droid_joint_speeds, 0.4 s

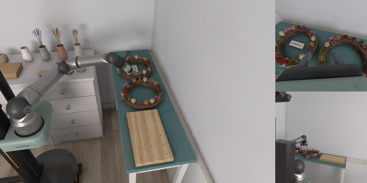R joints -64 87 -106 86 -60 -73 -45, 719 290 142, 65 28 -70, 39 -92 0, 70. Torso joints 439. Base. Camera 541 -793 928, 14 73 -67, 98 -17 2

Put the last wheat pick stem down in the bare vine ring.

[0.07, -0.29, -0.23, -0.10, -0.31, -0.25, 0.12, 0.36, -0.004, 0.000, 0.000, 0.000]
